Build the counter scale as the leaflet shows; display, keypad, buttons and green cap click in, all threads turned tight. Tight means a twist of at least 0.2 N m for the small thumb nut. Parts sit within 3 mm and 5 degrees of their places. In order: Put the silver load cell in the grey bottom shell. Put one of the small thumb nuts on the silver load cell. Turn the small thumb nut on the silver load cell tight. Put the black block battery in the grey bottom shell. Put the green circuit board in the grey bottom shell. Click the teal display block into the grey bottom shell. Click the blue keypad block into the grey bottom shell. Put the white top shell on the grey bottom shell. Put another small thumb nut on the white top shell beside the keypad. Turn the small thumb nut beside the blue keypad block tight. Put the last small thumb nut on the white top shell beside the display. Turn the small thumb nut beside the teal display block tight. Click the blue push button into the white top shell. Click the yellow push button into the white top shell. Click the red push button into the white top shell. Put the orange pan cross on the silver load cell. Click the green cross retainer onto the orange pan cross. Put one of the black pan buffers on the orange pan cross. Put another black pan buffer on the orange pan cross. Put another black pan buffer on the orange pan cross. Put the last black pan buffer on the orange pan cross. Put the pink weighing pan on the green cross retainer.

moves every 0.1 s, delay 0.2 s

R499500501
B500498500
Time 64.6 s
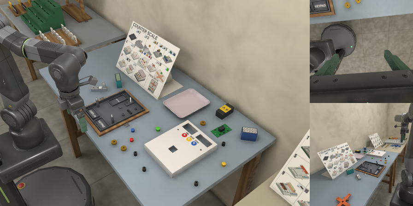C540 R427688450500600500558500419110e351620502

R500499501 B501492500
B503483500
B505474501
B506466501
B507458501
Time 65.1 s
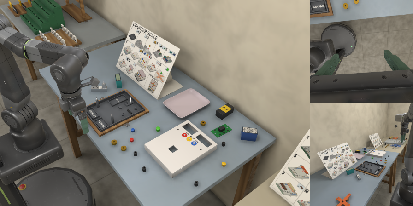C540 R430687447500600500558500419110e354620500

B508451501
B509446501
B510441501
B511437502
B511433502
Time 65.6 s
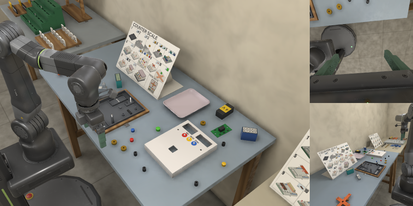C540 R449688429500600500559500419110e370620483

B511430501
B512429501
B512429502
B512430502
B512432502
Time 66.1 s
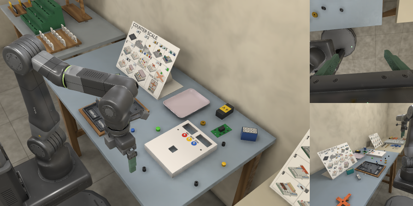C540 R475688404500600500559500419110e396620458

B511436501
B510440501
B509444501
B509450501
B507456501
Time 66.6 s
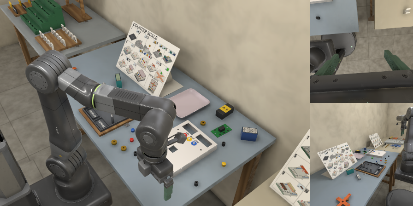C540 R501688380500600500560500420110e422620433

B506464501
B505472501
B504480501
B502488500
hold
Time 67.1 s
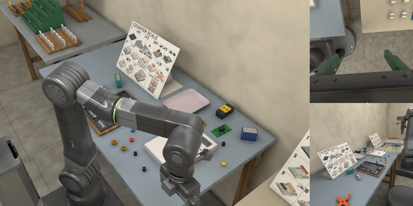C540 R516688366500600500560500420110e438620418

hold
hold
hold
hold
hold
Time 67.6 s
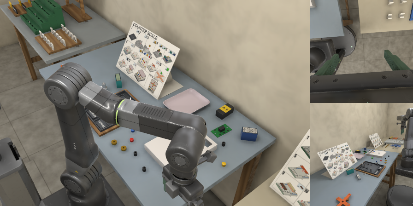C540 R517688365500600500560500420110e440620416

hold
R497496515500499500460
R494493531500497500460
R490494548500495500460
R489497558500494500500
R488499564500493500500
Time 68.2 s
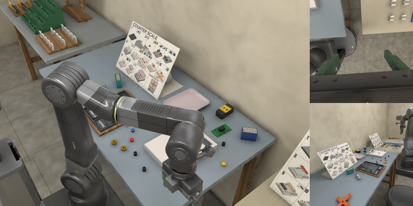C540 R516686371500600500561500421110e437619418

R487500565501493500460
R487500565501493500462
R488500565501494500500
R488500565501494500500
R488500565501493500500
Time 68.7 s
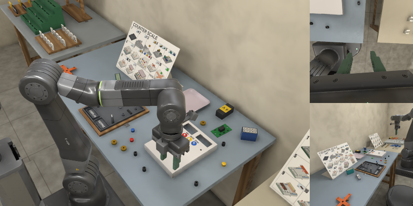C540 R510686403500600499570500429033e419619420

R488500565501493500500
R488500565501494501500
R489500565501494501500
R489500565501493500500
R488500565501493500500
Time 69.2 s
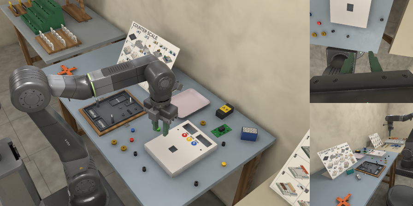C540 R503686437500600499578499438034e415620413

R488500565501493500500
R489500565501494501500
R488500565501494501500
R484501564501493500500
R479501563501493500500
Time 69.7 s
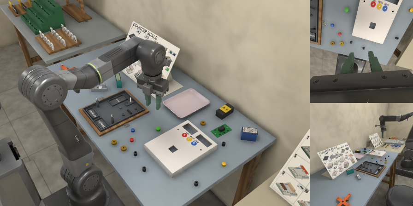C540 R497686471500600499585499448034e425619414

R474500560501494500500
R470500558501494501500
R465500556501493501500
R462500554500493500500
R460500552500493500500
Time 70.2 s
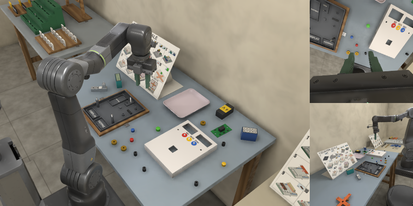C540 R485686503500600500591500458034e433619427

R460500552501494501500
R461500553501494501500
R461500553501493500500
R461501552500493500500
R461501551500493501500
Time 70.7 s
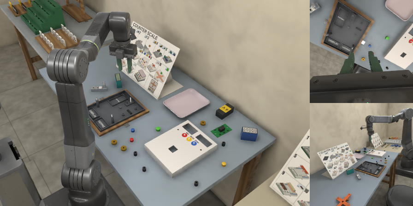C540 R464686531500600499595500469034e433622444

R461500552501494501500
R461500551501494500500
R461502550501493500500
R462507549501493501500
R467522543501494501500
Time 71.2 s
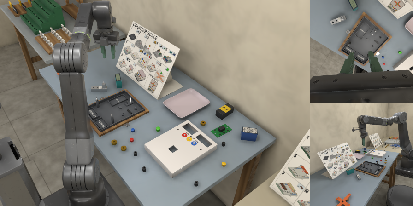C540 R442686559501600499598499481034e428630468

R474539534500494500500
R485553519500493500500
R493560507501494500500
R499563500501496501500
R500562499501497500500
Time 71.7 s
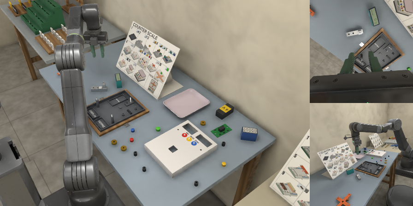C540 R427702579501600499600499493034e422643487

R501555499
R500543498
R501529498
R500518498
R500508499
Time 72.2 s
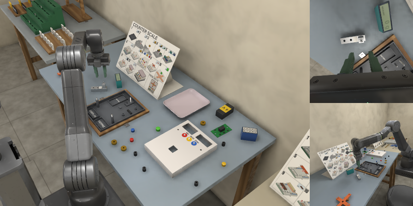C540 R426732580501600500600499498034e421646491

hold
hold
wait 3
R500498498
hold
hold
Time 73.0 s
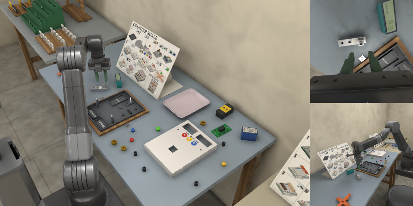C540 R426737580501600500600499498034e421647492

hold
R501508509500497501500
R501517518500494501500
R501523515
R501520505
R501518499
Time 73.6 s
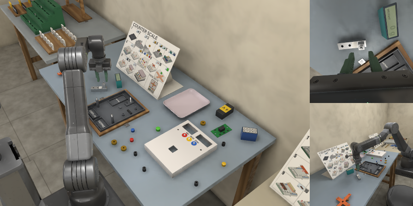C540 R427740583500600500600500502034e421651496

R500517498
R499513499
R500507498
R500502498
hold
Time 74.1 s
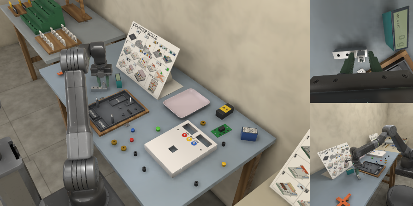C540 R427750585500600500600500503034e420655500

hold
R500499499500500500466
hold
hold
hold
hold
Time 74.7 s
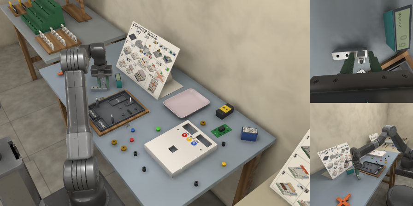C540 R427751585500600500600500503032e420655500

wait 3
R500490499500504500500
R501480498500511500500
R502474496500522500500
R503473493500532500500
R506474489500537500500
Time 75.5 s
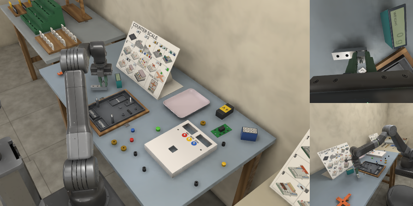C540 R427747585500600500600500496017e421654499

R509477485500539500500
R512483481500539500500
R513488478500538500500
R514492476500538500500
R515494476500539500500
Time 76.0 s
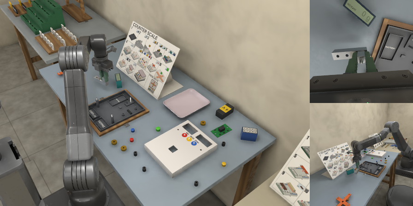C540 R431736579500600500576500436017e423646492

R515497476500539500500
R515498476500538500500
R515498475500538500500
R515499475500539500500
R514499475500539500500
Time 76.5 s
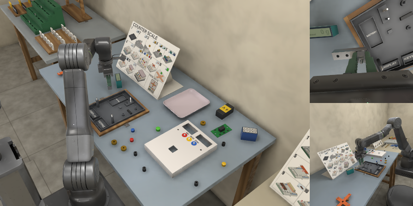C540 R439734567500600500516500401017e427639482

R515499476500538500500
R515499476500538500500
R514499476500538500500
R513500478500532500500
R512501480500523500500
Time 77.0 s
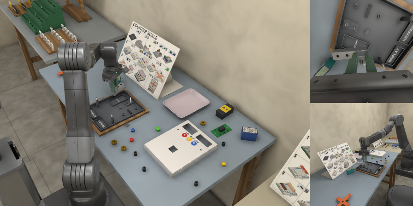C540 R447734554499600500447500415017e430633473

R510503484500512499500
R508504487
R504502493
R501500497500500500500
hold
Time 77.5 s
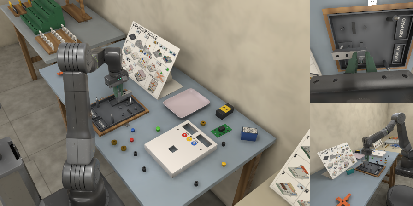C540 R453735545500600500421500439017e432630468

hold
R501502503500502500500
R502506506500503500500
R502507505
R501505501
R500504499
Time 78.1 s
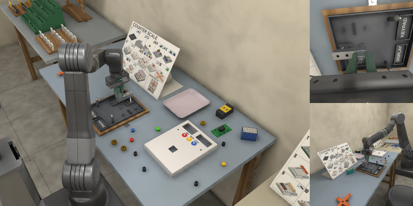C540 R453737546500600499419500441017e433631469

R500504499
R500502499
hold
hold
R500503499
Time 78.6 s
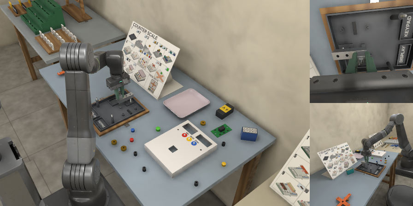C540 R454740547500600499419500441017e433632471

R500508499500501500500
R500511499
R500511499
R500510499
R500509498
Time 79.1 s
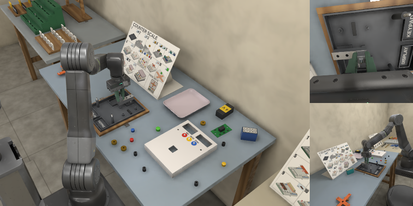C540 R454744547500600499419499442017e433633473

R500507498
R500504499501500500510
R500501499
R500500499
hold
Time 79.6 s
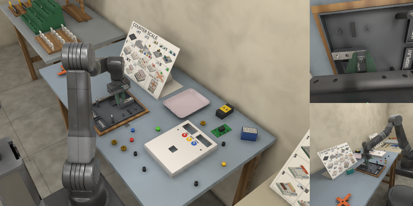C540 R454748547500600500419500442017e433634475

hold
hold
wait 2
R500487499
R501473498500498500500
R508460496500489500500
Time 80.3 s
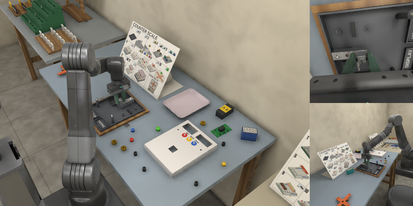C540 R454748547500600500419500442027e433634475

R518455493500478500500
R535465488500469500500
R549480483500463500515
R557492481500460500500
R558498481500460500500
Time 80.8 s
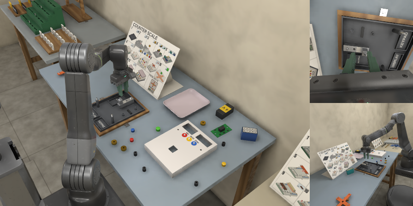C540 R461730544500600500439500421027e435629466

R558500480499460499500
R559500480500459499500
R558499480500459500500
R558499480500460500500
R558500480500460499500
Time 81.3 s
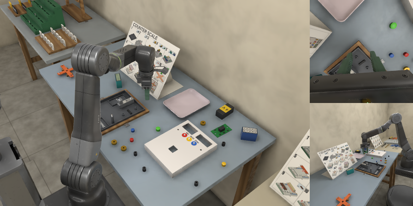C540 R492728534500600500507500400042e447630464

R558500480500460499500
R558499480500459499500
R558499481500459500500
R557500481500460500500
R557502481500460499500
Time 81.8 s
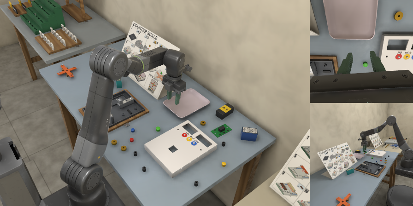C540 R524728525500600500573500431042e462634465

R554511481500460499500
R548523483500462499500
R533533488500473500500
R518535493500486500500
R506528497500495499500
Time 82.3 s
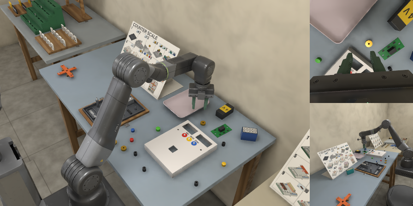C540 R553734515499600500600501497042e480644468

R501518499
R499508500
hold
hold
hold
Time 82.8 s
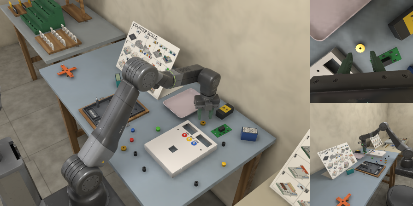C540 R558746513500600500600500510042e486649470

hold
hold
R499499500
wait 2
R499500499
hold
R499501500
R498507501
R497514503
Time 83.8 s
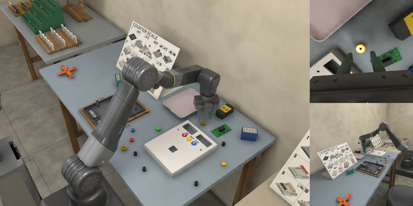C540 R558747514500600499600500510042e486649470

R498521502
R499523500
R499516499
R499508499
hold
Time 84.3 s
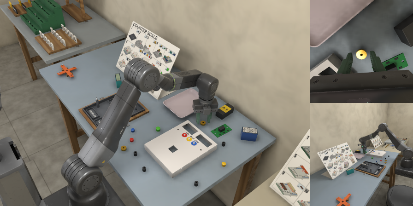C540 R557755515500600499600500510042e487652473

hold
R499499499500500500460
R499499499500500500460
R500499500500500500460
R500499500501500500466
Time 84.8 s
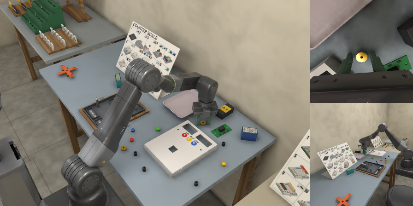C540 R557757514500600499600500510042e488653473

hold
hold
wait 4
R499487499500495500500
R496474500500489500500
R486463505500479500500
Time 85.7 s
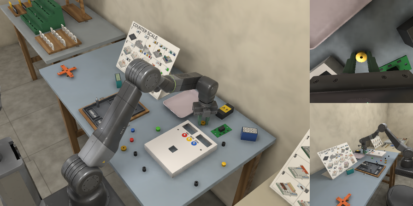C540 R557757515500600500600500510025e488653473

R475461511500469500500
R463471517500463500500
R454484520500462500500
R450494522500463500500
R449497522500463500500
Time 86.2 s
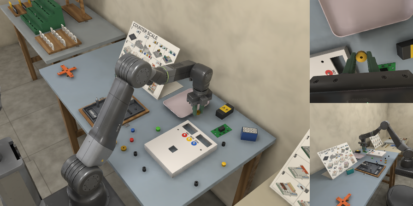C540 R548741519500600500586500551025e478645470

R449499522500463500500
R449499522500463500500
R449499522500463501500
R450499522500462501500
R450499522501462501500
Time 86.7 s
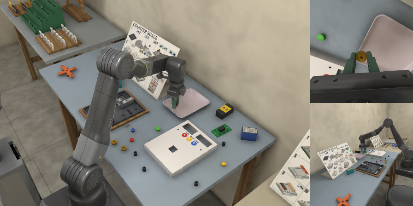C540 R521740531501600500534500594025e463638472

R449500521501463500500
R449499521500463500500
R450499522500463500500
R450499522500463501500
R451500521500465501500
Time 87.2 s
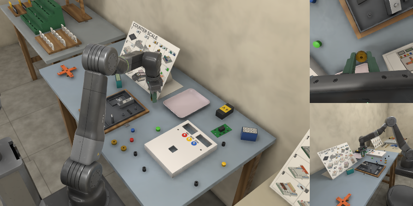C540 R494740543501600500465501594025e450636475

R456500518500475501500
R463502515501486501500
R475503510501494500500
R485504506
R493502502
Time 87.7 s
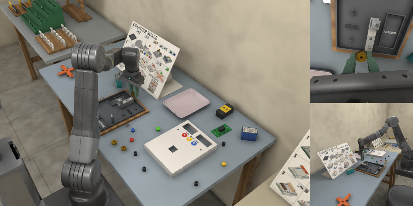C540 R470741554500600499423500564025e440637479

hold
hold
hold
hold
hold
R501499498
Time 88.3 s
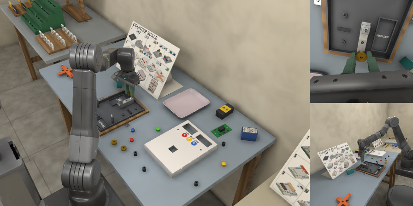C540 R466742556500600500422500563025e438637480

hold
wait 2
R500503499
R500507499
R500507499
R500505499
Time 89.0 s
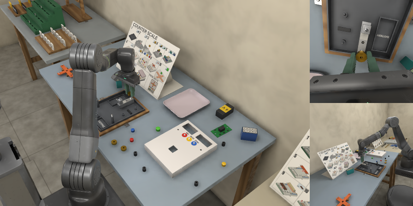C540 R466742555500600500422500563025e438637480

R500504499
R500504499
R500502499
hold
hold
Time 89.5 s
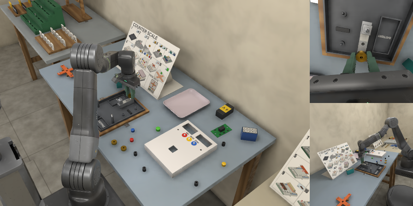C540 R466746555500600500422500563025e439639481

R500502499
R500505499500504500500
R500504499500524500500
R500500498500545500500
R500499498500556500500
